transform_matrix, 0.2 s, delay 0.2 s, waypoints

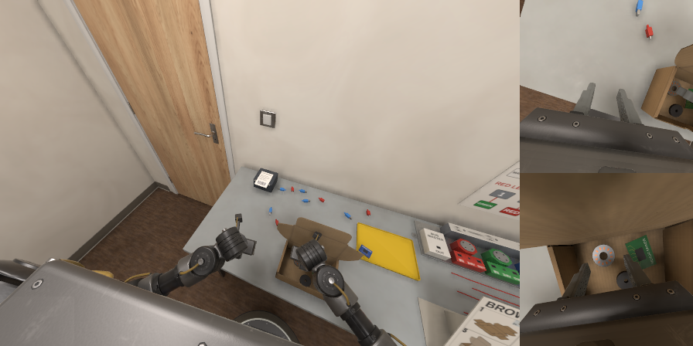R 417 -89 871, 27 -3 -96, -10 -100 0, 61. L 384 154 945, 37 1 -93, 0 -100 -1, 40. Base. Camera 130 22 1641, 68 18 -72, 26 -97 0
right matrix: 0.959 -0.096 0.267 0.417 -0.092 -0.995 -0.029 -0.089 0.269 0.003 -0.963 0.871; gripper: 0.061
left matrix: 0.928 0.003 0.372 0.384 0.001 -1.000 0.006 0.154 0.373 -0.006 -0.928 0.945; gripper: 0.040
base: 0.000 0.000 0.000

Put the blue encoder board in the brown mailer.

right matrix: 0.926 0.254 0.280 0.376 0.283 -0.957 -0.065 -0.219 0.252 0.140 -0.958 0.926
left matrix: 0.928 0.004 0.374 0.383 0.004 -1.000 0.002 0.153 0.374 -0.001 -0.928 0.946
base: 0.000 0.000 0.001
